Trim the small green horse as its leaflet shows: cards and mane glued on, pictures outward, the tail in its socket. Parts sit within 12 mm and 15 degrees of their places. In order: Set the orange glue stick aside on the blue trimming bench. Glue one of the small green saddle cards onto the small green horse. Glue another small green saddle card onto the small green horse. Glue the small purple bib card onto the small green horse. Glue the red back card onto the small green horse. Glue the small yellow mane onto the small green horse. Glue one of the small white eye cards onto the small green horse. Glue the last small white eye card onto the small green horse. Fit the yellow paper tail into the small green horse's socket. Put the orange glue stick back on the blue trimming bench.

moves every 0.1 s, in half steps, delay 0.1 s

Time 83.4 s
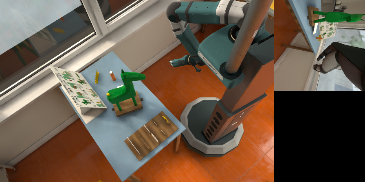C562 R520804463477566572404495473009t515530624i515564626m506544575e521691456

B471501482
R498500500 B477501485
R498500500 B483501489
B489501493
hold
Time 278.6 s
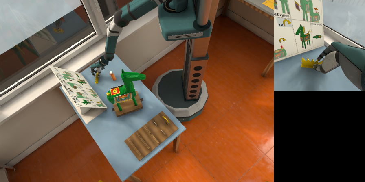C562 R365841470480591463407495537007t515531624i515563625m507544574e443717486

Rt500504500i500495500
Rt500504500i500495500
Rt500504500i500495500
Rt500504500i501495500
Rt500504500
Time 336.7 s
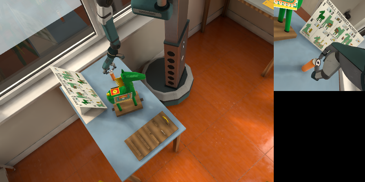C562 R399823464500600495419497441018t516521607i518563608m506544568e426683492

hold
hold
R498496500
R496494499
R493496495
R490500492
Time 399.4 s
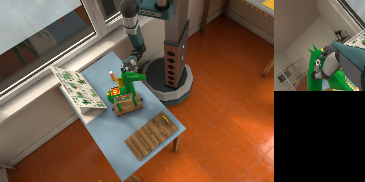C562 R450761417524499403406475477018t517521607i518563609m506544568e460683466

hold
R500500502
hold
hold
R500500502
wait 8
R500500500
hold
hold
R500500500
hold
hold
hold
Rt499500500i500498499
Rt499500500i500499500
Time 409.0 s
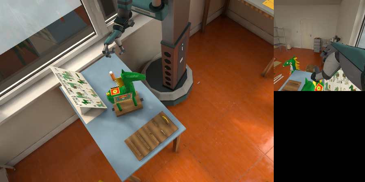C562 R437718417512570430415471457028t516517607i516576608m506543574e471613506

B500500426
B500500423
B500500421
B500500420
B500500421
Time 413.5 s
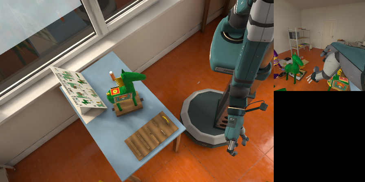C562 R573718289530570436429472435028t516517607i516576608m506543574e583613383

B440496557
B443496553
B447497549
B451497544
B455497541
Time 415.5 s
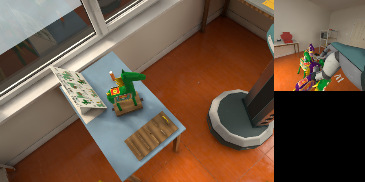C562 R691719281552572454461473412028t516517607i516576608m506543574e663612373

R362546595562512524500t500503500i500497500
R355552611563514520500
R354556624560516514500
R356560633555518509500t500499500i500499500
R359562641552520504500t500501499i501497499m500500499
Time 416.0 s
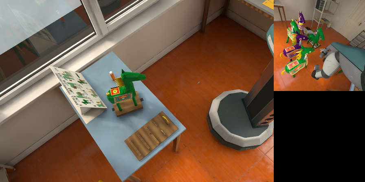C562 R654733310533595498450516415018t517523607i517570608m506543574e652605384

R365564648547526499500t500499500i500499500m500501500
R370566655540530494500t500503499i500497499m500500499
R374566664533536491500t500501500i499502500m500500501
R380564671526544489500
R389564678516550491500i500502501
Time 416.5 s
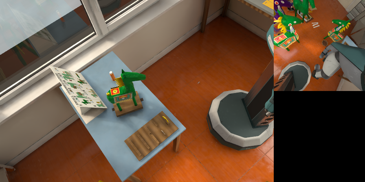C562 R622751351540588526433547443016t517525606i517567607m506544574e634608384

R399566684509556494500
R408568690502562500500
R423566695500566508500
R455566701500568510500
R489564708503568514500
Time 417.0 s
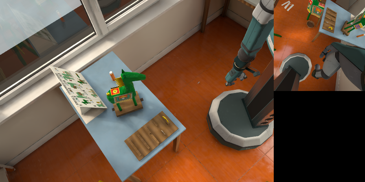C562 R597768398554584505417554490017t517524606i517570608m506544575e599620404

R502562710506564517500
R502560710510560520500
R504556711515554522500
R509552713520548520500
R514548709524542520500
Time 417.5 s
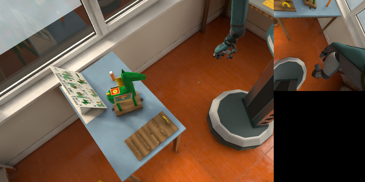C562 R595785451537591482420541543017t517524606i517569608m506544575e593637455

R522546708526536517500
R528546707528530515500
R531546704529524512500
R533546701531520510500
R530544698532516508500
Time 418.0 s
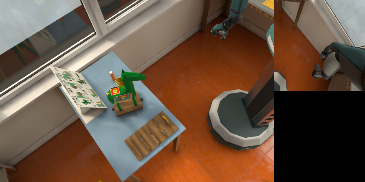C562 R599798506520598493434518573017t517524606i517569608m506544575e613653486

R525538681530510506500
R517530652527506505500
R510516590517504503500
R504506532
R503500505504500501500
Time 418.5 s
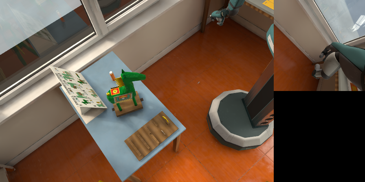C562 R604807547516598512442499581017t517524606i517569608m506544575e624670497

hold
hold
hold
hold
R504502491498500498500t499494501i499505500
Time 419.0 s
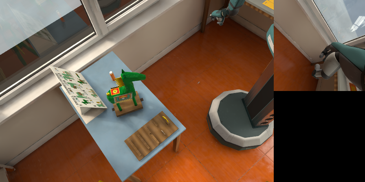C562 R604807548515598514442498581017t517524606i517569608m506544575e624671497

R507504484495500497500
R506502489
R503500493498500498500
R500500498
R500500500500500500500
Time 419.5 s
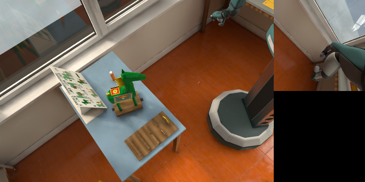C562 R605808546516598512441500581025t516519607i516574608m506544575e624670497

R500500500i500501500
Rt501498503i499504505
Rt502491512i498513514
Rt503480516i499523515
Rt498474512i500525509
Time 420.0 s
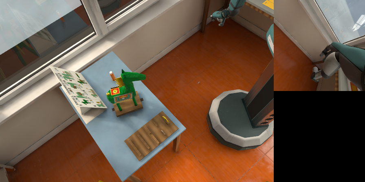C562 R605808546517598511441500581036t517513615i514584619m506544575e624670497

Rt499479505
Rt498489500
Rt499496499
Rt499498499
hold
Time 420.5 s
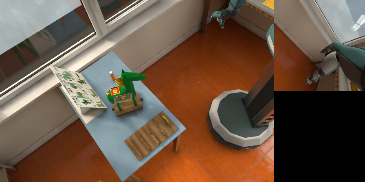C562 R605808546517598511441500581070t516489623i515605624m506544575e624670497

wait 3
R500502500
R500506500e500506500
R500514500e500514500
R500520500e500520500
R500526500e500526500
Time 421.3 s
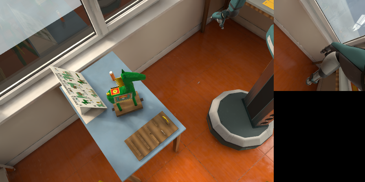C562 R605810546517598511441500581072t516488623i515605624m506544575e624672497

R500534500e500534500
R500542500e500542500
R500546500e500546500
R500552500e500552500
R500548500e500548500
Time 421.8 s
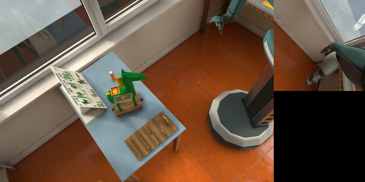C562 R605821546517598511441500581072t516488623i515605624m506544575e624682497

R500544500e500544500
R500544500e500544500
R500544500e500544500
R500542500e500542500
R500542500e500542500
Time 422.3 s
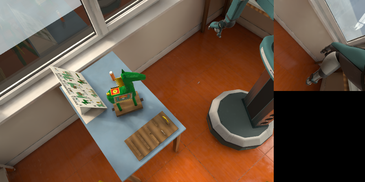C562 R605833546517598511441500581072t516488623i515605624m506544575e624695497

R500542500e500544500
R500544500e500544500
R500542500e500542500
R500538500e500538500
R500538500e500538500
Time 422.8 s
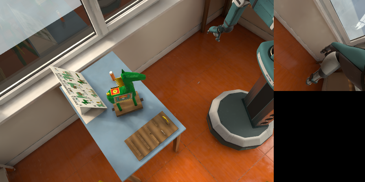C562 R605846546517598511441500581072t516488623i515605624m506544575e624707497

R500538498e500538500
R500538498e500538500
R500538500e500538500
R500534500e500536500
R500534500e500534500
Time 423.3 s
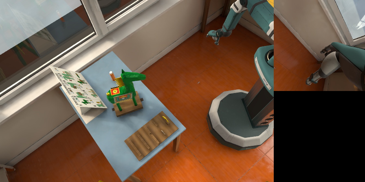C562 R605856546517598511441500581072t516488623i515605624m506544575e624718497

R500534500e500534500
R500534500e500536500
R500536500e500536500
R500536500e500536500
R500536500e500536500
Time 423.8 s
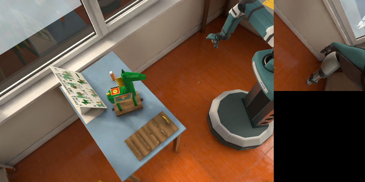C562 R605866546517598511441500581072t516488623i515605624m506544575e624727497

R500534500e500534500
R500534500e500534500
R500534500e500534500
R500532500e500532500
R500530500e500530500
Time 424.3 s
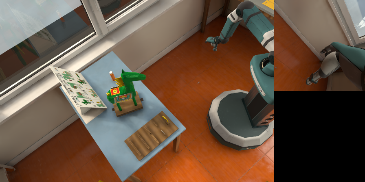C562 R605876546517598511441500581072t516488623i515605624m506544575e624737497

R500530500e500530500
R500532500e500532500
R500532500e500532500
R500530500e500530500
R500528500e502528500
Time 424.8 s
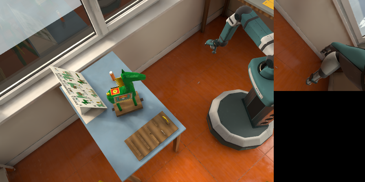C562 R605884546517598511441500581072t516488623i515605624m506544575e624746497

R500532500e500534500
R500534498e500534500
R500530500e502530500
R500524500e502526498
R500516500
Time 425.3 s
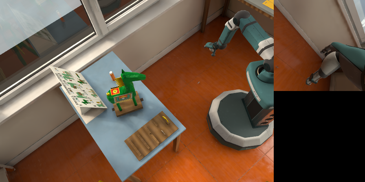C562 R605893546517598511441500581072t516488623i515605624m506544575e624754497

R500508500
R500504500
hold
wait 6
R500502500e500502500
R500508500e500508500
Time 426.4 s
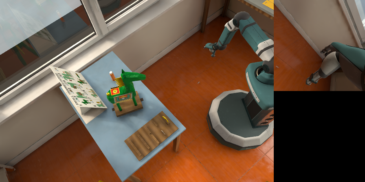C562 R605894546517598511441500581072t516488623i515605624m506544575e624756497

R500516500e500516500
R500524500e500524500
R500530500e500530500
R500536500e500536500
R500542500e500542500
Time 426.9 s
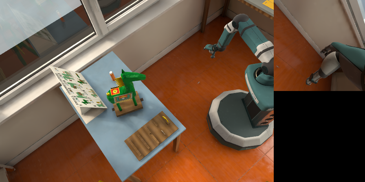C562 R605899546517598511441500581072t516488623i515605624m506544575e624762497

R500548500e500548500
R500548500e500548500
R500544500e500544500
R500540500e500540500
R500538500e500540500
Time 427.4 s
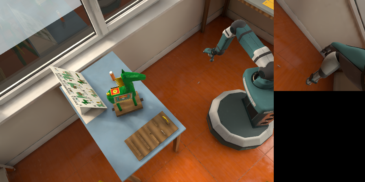C562 R605912546517598511441500581072t516488623i515605624m506544575e624774497

R500540500e500540500
R500542500e500542500
R500542500e500542500
R500540500e500540500
R500538500e500538500
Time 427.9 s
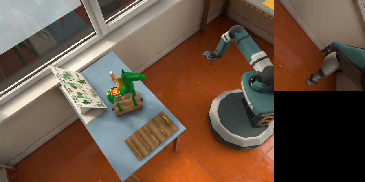C562 R605923546517598511441500581072t516488623i515605624m506544575e624786497

R500538500e500538500
R500538500e500538500
R500538500e500538500
R500538500e500538500
R500538500e500538500
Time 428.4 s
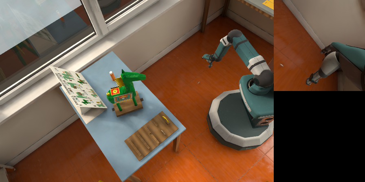C562 R605934546517598511441500581072t516488623i515605624m506544575e624796497

R500534500e500534500
R500532500e500532500
R500534500e500534500
R500534500e500534500
R500530500e500532500
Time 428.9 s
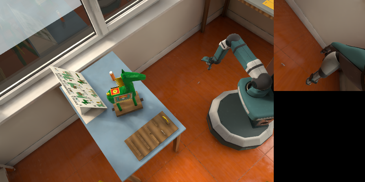C562 R605944546517598511441500581072t516488623i515605624m506544575e624806497

R500532500e500532500
R500534500e500534500
R500534500e500534500
R500532500e500532500
R500528500e500530500
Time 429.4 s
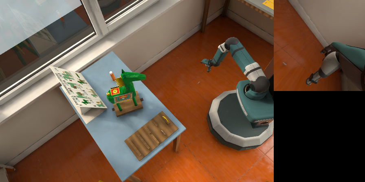C562 R605953546517598511441500581072t516488623i515605624m506544575e624815497

R500530500e500530500
R500530500e500530500
R500530500e500530500
R500530500e500532500
R500534500e500534500
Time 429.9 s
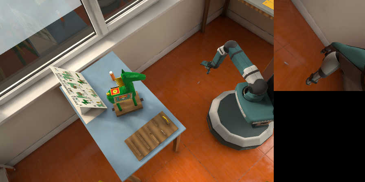C562 R605960546517598511441500581072t516488623i515605624m506544575e624823497

R500534498e500534500
R500532500e500532500
R500530500e500530500
R500528500e500530500
R500532500e500532500
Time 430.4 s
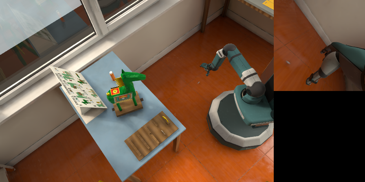C562 R605970546517598511441500581072t516488623i515605624m506544575e624832497

R500532500e500532500
R500532500e500532500
R500528500e502530500
R500522500e502522498
R500514500
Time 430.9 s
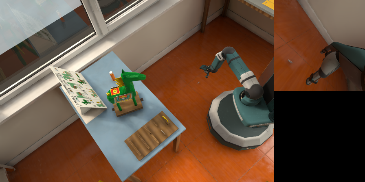C562 R605978546517598511441500581072t516488623i515605624m506544575e624841497

hold
hold
hold
hold
hold
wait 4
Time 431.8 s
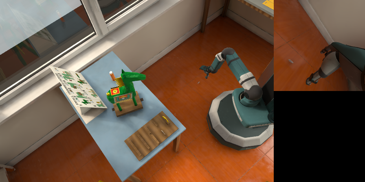C562 R605980546517598511441500581072t516488623i515605624m506544575e624843497

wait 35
R492526500t499511502i500491502
R484554499498498500500t499518502i500482502
R484566499t500517501
R484564499500498502500t500512500i500489500
R485566497t500512500i500490500
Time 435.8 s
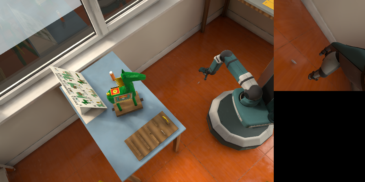C562 R603990546516598510441501580049t515503625i515590626m506544575e623852498

R489566496t500515500i500489500
R491564494500498500500t500514500i500489500
R493560495t500510500i500488500
R497552495t500508500i500494500
R499540496t500502500i500494500
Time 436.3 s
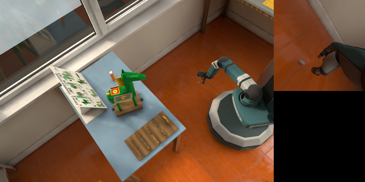C562 R600999545516598510439501580023t515521624i515574626m506544575e622870496

R500520498t500503500i500496500
R500506498t500502499i500494499m500500499
Rt501508498i501490498m500500497
Rt500501500i500499500m500500499
R498502498t500502501i500497501m500500501
